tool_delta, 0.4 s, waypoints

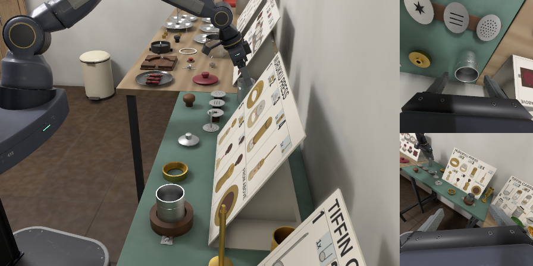R -377 284 574, 87 44 20, 38 -37 -85, 110. L 154 472 1166, 40 92 2, -6 0 100, 85. Base. Camera 567, 0 51 86, 100 0 0

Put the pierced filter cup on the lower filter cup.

R500500500500500500500 L504500528500500500500 B500500500
